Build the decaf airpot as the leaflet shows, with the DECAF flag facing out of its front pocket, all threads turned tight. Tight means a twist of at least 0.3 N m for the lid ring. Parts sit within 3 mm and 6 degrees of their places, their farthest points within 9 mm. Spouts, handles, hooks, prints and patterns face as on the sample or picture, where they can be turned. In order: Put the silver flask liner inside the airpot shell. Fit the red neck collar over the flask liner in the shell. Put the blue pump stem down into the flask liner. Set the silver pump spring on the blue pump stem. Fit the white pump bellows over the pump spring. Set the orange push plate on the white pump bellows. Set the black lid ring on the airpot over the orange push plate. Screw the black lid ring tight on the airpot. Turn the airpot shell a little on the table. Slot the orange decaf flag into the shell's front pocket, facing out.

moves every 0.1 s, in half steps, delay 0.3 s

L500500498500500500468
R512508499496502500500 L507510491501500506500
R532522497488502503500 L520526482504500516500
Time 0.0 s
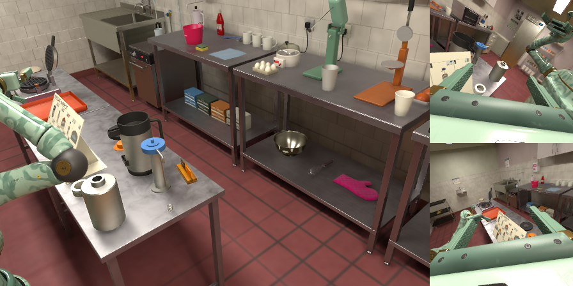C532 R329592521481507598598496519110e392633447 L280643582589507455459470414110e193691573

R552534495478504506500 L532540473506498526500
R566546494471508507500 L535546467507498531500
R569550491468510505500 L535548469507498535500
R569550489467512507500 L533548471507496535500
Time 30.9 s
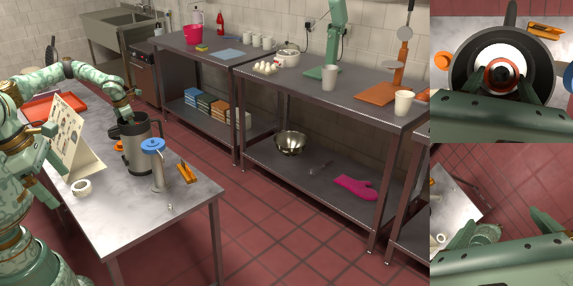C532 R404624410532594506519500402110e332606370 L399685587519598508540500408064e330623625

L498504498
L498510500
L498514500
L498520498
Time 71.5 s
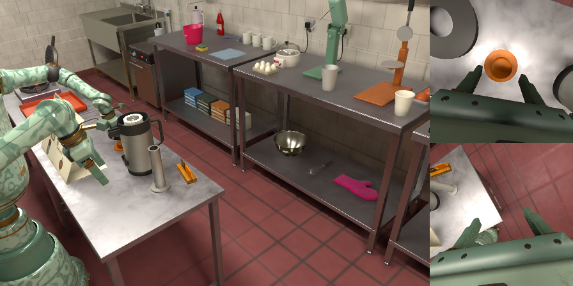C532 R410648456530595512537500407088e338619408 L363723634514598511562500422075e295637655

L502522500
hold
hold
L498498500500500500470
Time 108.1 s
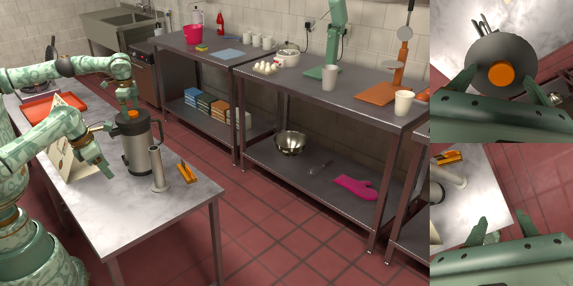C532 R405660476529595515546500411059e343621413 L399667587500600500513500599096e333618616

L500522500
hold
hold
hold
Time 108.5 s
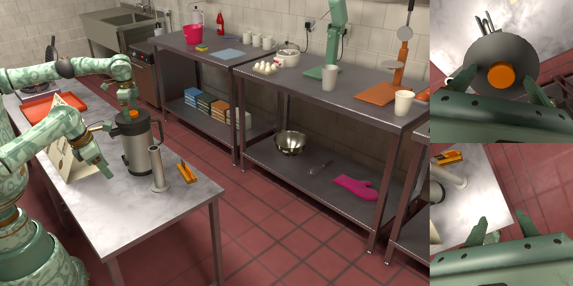C532 R405660476529594515546500411059e343621413 L399669587501600499509501600096e333620616

L500522500502544502500
L500522500504586502500
L500522500504600502500
L500522500504602502500
L500522500504604500500
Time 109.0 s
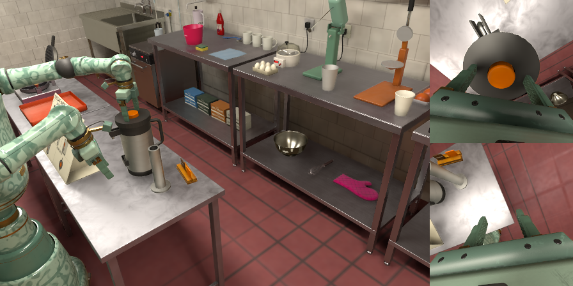C532 R405660476529594515546500411059e343621413 L399669587500600499530501595096e333620616

L500522500504604500500
L500522500506602499500
L500522500506602499500
L500522500504602500500
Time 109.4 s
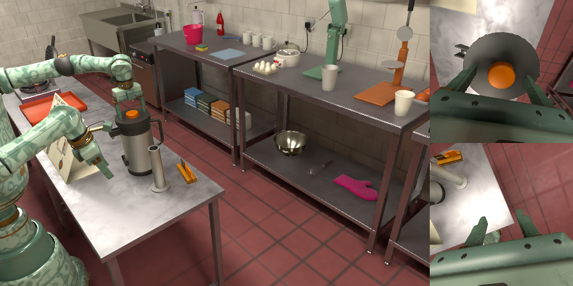C532 R405660476529594515546500411059e343621413 L399669587500600498588501548096e333617616

L500522498502602498500
L500522498502602500500
L498522500502602500500
L498522500500604500500
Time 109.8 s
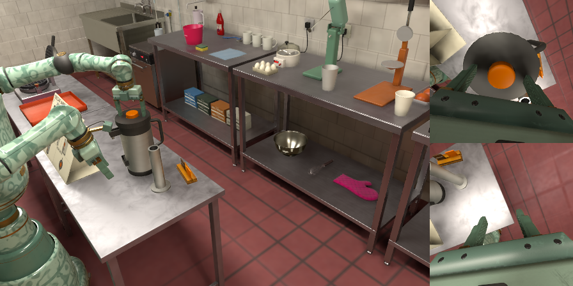C532 R405660476529594515546500411059e343621413 L399669587499600500597501475096e333615615

L498522500500604502500
L498522500502602502500
L498522500502600502500
L498522500502584502500
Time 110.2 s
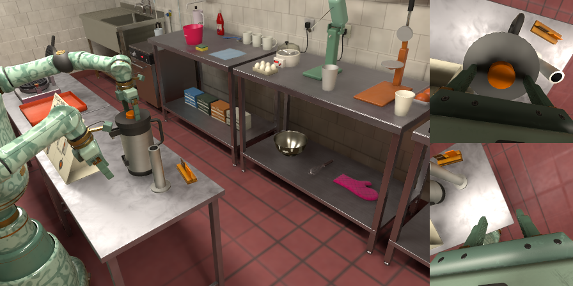C532 R405660476529594515546500411059e343621413 L399669587500600500552500415096e332613616

L498522500502568504500
L498520500504562504500
L498520500504560502500
L498520500504560502500
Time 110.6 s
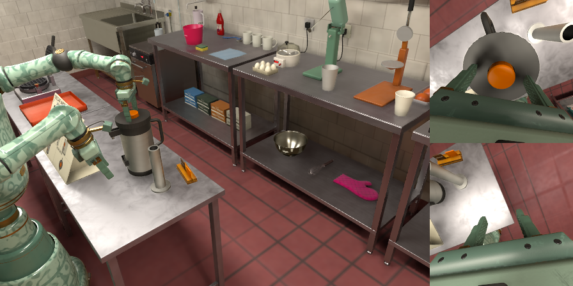C532 R405660476529594515546500411059e343621413 L399669587501600499488499401096e332611616

L498520500504560502500
L498520500504560500500
L498520500504560500500
L498520500504562500500
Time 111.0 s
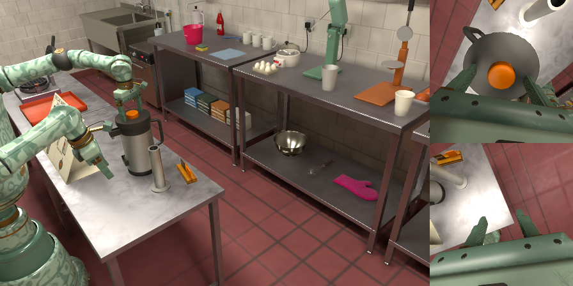C532 R405660476529594515546500411059e343621413 L399669587500600499446499416096e332611615

L498520500504562500500
L498520500504560500500
L498520500504560500500
L500520500504560498500
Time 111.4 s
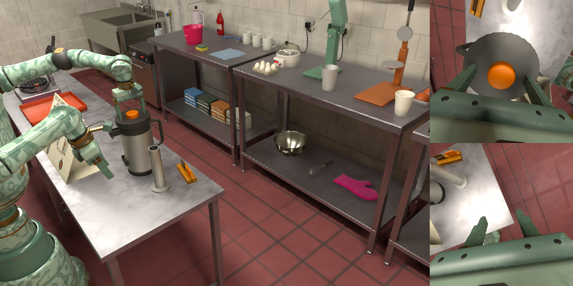C532 R405660476529594515546500411059e343621413 L399669587500600498415499448095e332610615

L500520500504560498500
L500520500504560498500
L500520500502560498500
L500520500502562498500
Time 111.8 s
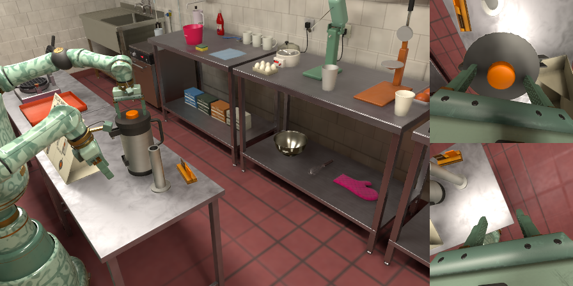C532 R405660476529594515546500411059e343621413 L399669587499600499401499490095e332609614

L500520500502562498500
L500520500500560500500
L500520500500560500500
L500520500500562500500
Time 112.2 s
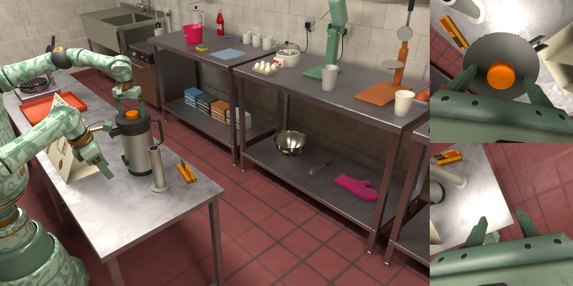C532 R405660476529594515546500411059e343621413 L399670587500600500406499534095e332608614

L500520500500560500500
L502500502500484500500
hold
hold
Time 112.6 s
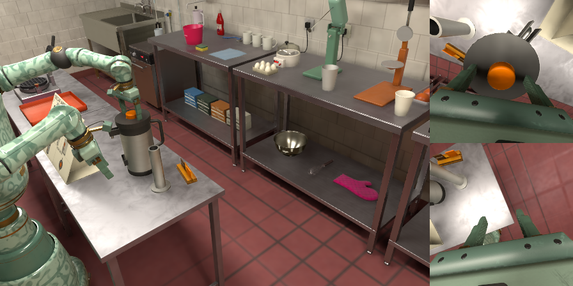C532 R405660476529594515546500411059e343621413 L399670587500600500429500570096e332608614

hold
hold
L500514500
L498526502500502500500
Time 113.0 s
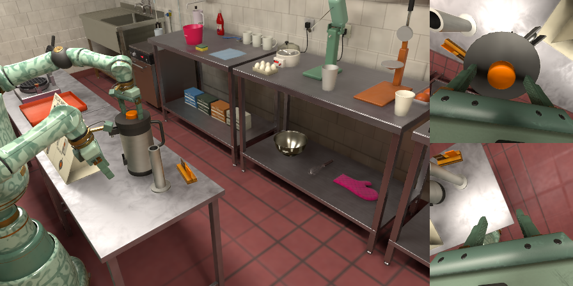C532 R405660476529595515546500411059e343621413 L399670587499600500420500561096e332608614

L498528502500506500500
L498528502500512500500
L498528502500516502500
L498528502500514502500
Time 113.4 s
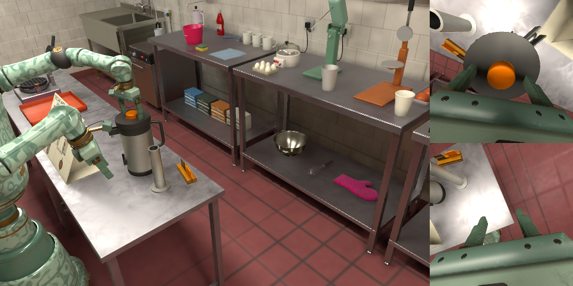C532 R405660476529594515546500411059e343621413 L399670587500600500421500561096e332608614

L498528502500510500500
hold
hold
L500502502
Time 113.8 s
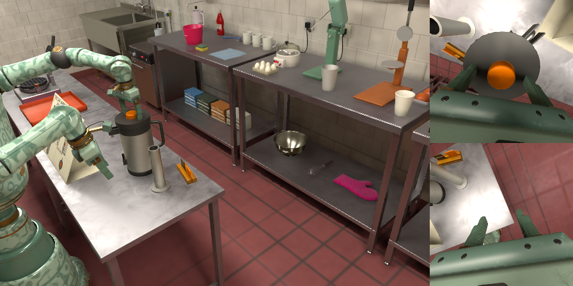C532 R405660476529594515546500411059e343621413 L399670587500600500425500566096e332608614

L498476502
L497446506
L487428515500504500460
L474436539500502500460
L462456564500500500460
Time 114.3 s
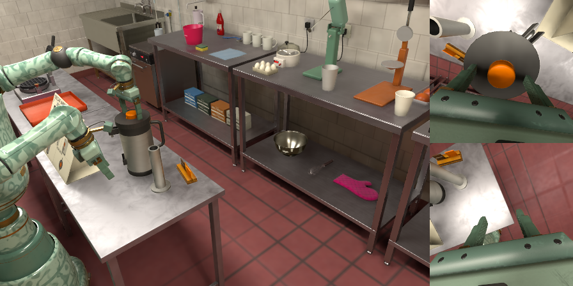C532 R406661477529595515546500411059e343621413 L399668587500600500426499568096e332607614

L454476583500500500488
L448490591
L445500594
L445506594500498502500
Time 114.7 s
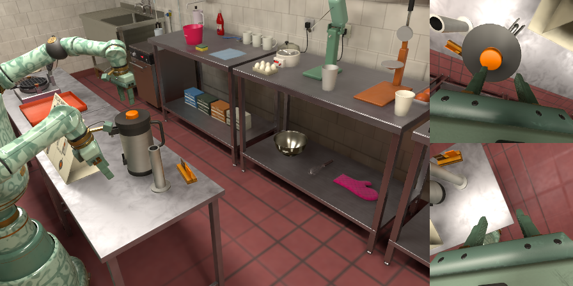C532 R405660476529594515546500411059e343621413 L394655595500600500427500569051e326598621

L447512595500490502500
L447516595500476502500
L446518592500458500500
L450518585500444500500
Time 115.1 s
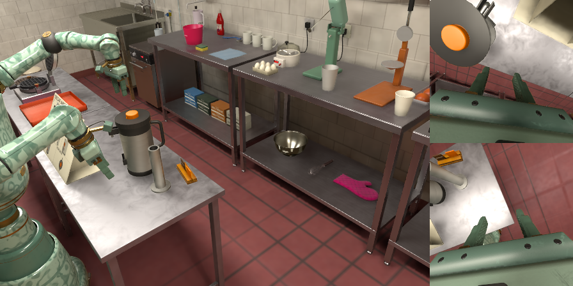C532 R405660476529594515546500411059e343621413 L383654616500600500427500568048e313597638

L460514568500448500500
L472510547500460500500
L486506523500478502500
hold
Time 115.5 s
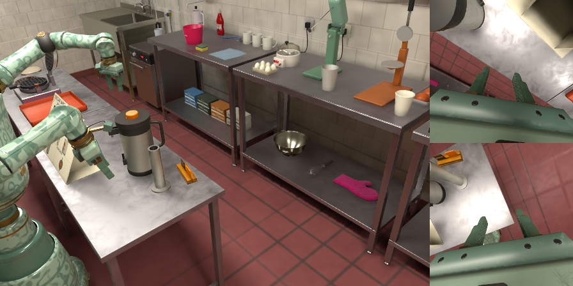C532 R405660477529595515546500411059e343621413 L372658636500600500410500544048e300600649

L500500500
hold
hold
B500498501
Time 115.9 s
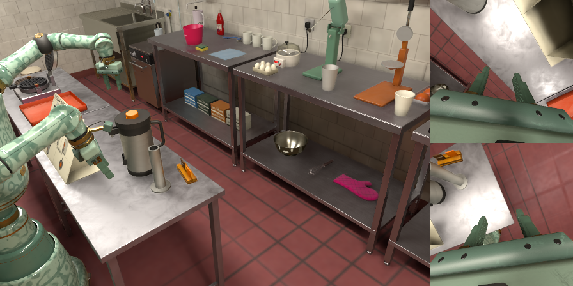C532 R405660476529595515546500411059e343621413 L368659642499600500404499526048e297602652

B500494502
B501490504
L500498496 B501485506
B501481507
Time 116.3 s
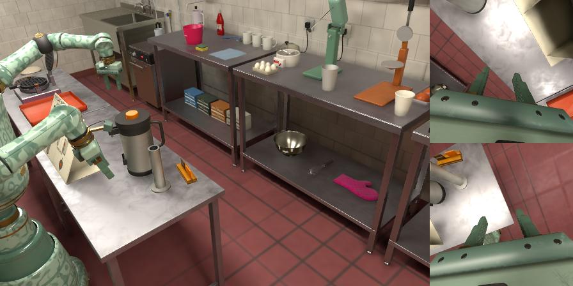C532 R406660476529595515546500411059e343621413 L368660642499600500404499526048e297601652

B502477509
B503473510
B502469512
B502466513
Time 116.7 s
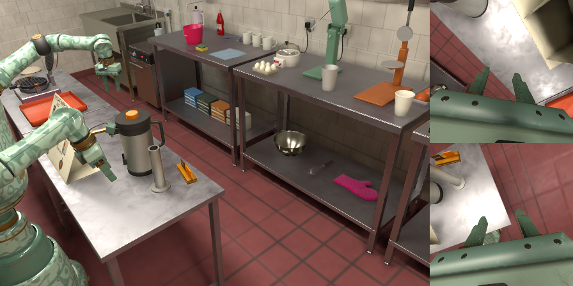C532 R409660472529595516548500412059e347621408 L368659637499600500403499525048e296601647

B503462515
B504459516
B504456517
B504453518
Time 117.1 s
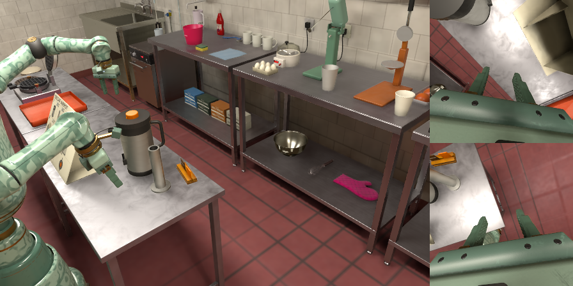C532 R415660464528595517551500414059e355621399 L368659628499600500402499521048e296601635

B504449519
B504447520
B505445521
B505443522
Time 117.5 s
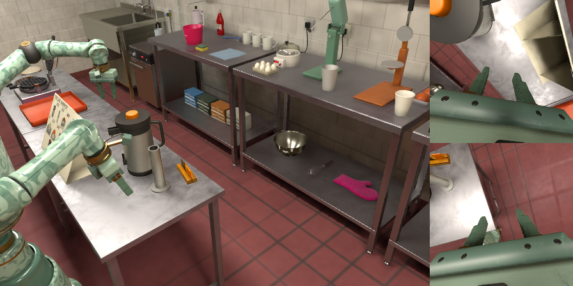C532 R424660454527595518556500417059e368621386 L369660615499600500401499516048e297601618

B505441523
B506439524
B506438524
B505437524
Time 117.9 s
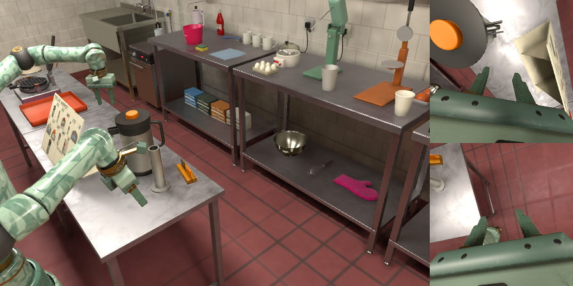C532 R437660441526595520561500421059e384621370 L371660598499600500400499509048e298601598

B505437524
B506436524
B506436525
B506436525
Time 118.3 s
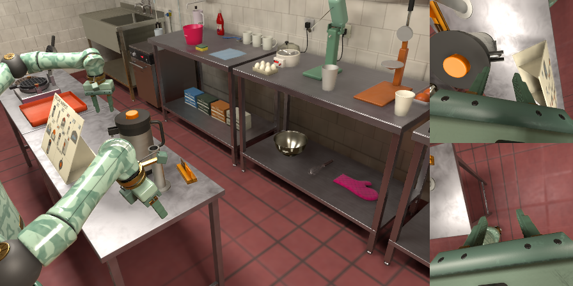C532 R452660428524595522567500426059e405621353 L374659580499600500400499502048e302601574

B506437524
B506437524
B505438524
B505440523
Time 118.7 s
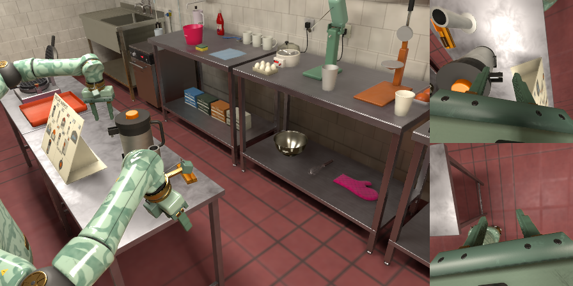C532 R468660416522595524572500431059e427621338 L379659561499600500400499494048e307601550

B505441522
B505443522
B505445522
B505448520
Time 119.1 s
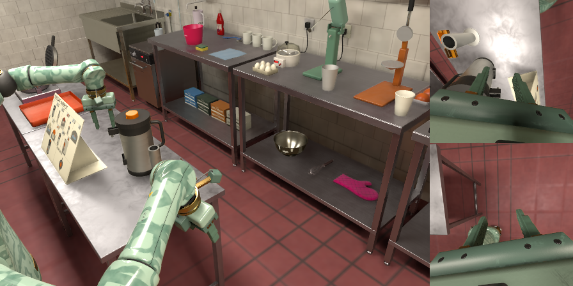C532 R484660406521595525577500436059e449621325 L385659544499600500401499487048e314601528

B504450519
B504453518
B504456517
B504459516
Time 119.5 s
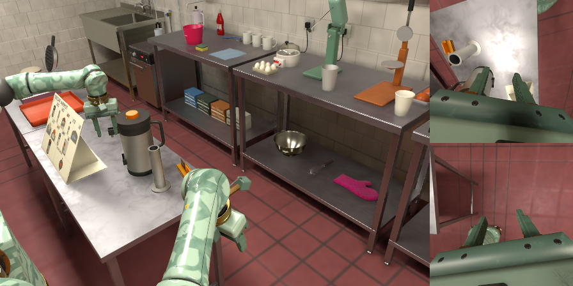C532 R499660398519595527581500441059e469621314 L391659529499600500402499481048e322601508

B503462515
B502466513
B502470511
B502474510
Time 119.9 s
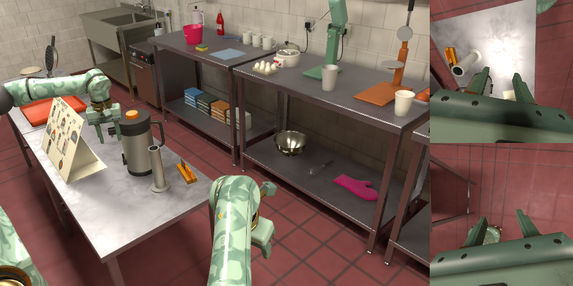C532 R511660392518595528584500446059e487621307 L397659518499600500403499476048e329601493

B502478509
B502482507
B501486505
B500490504
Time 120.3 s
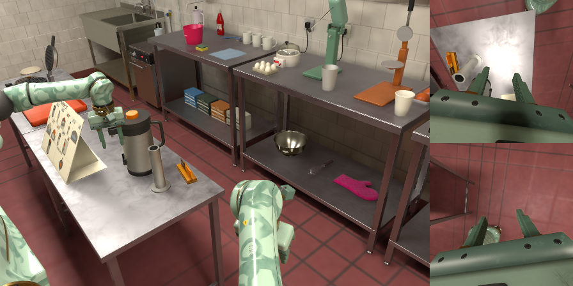C532 R520660388517595528586500448059e499621302 L401659510499600500404499472048e334601482

B500494502
hold
B501499500
B502499501
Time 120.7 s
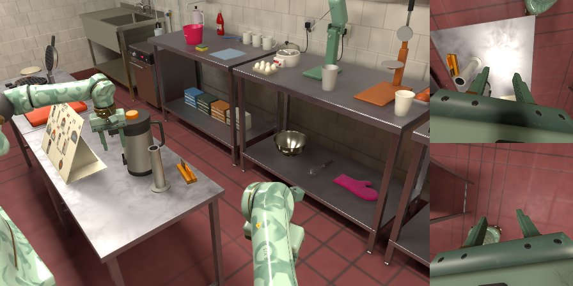C532 R523660387516595528586500450059e504621300 L403659507499600500404499471048e337601477

B503499502
B504498502
B505497502
B506496503
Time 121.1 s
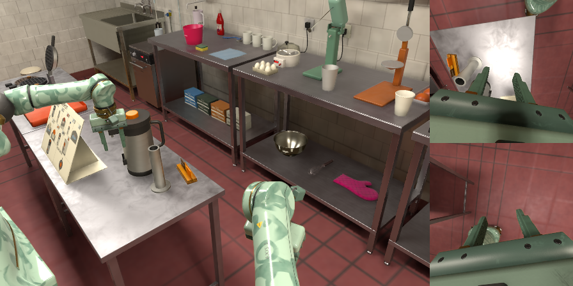C532 R524660387516595528587500450059e505621300 L403659507499600500404499471048e338601477

B507495504
B508494504
B509494504
B511494505
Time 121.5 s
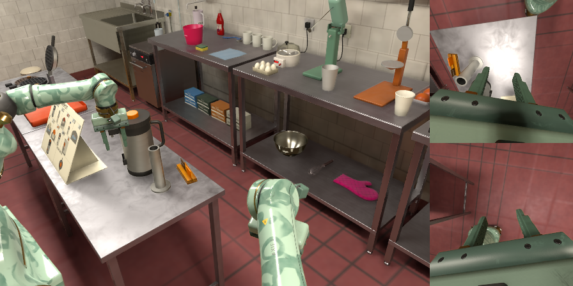C532 R526660389516595529587500451059e508621302 L405659508499600500405499470048e339601477

B512493506
B512493506
B513492506
B514491507
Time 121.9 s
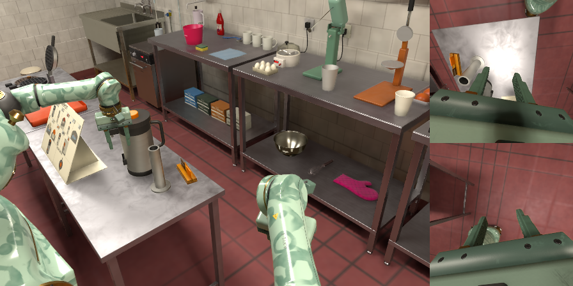C532 R531660393516594529588500452059e513621305 L407659510499600500405499468048e342601478

B515490508
B516490508
B517490508
B518489509
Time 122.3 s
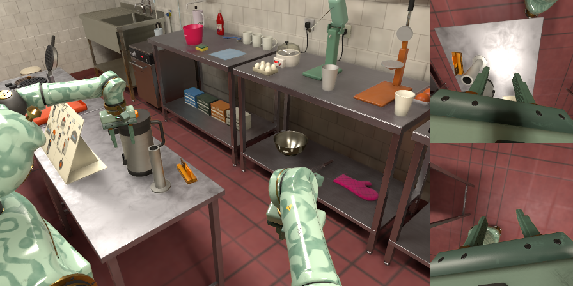C532 R536660397515595529589500454059e521621309 L411659512499600500406499467048e346601479

B519489509
B519488509
B520487510
B521487511
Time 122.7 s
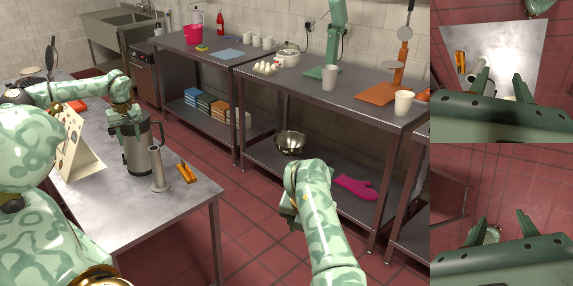C532 R544660404514595529590500456059e530621315 L415659515499600500407499464048e351601480

B522487511
B522486510
B523486511
B524486512
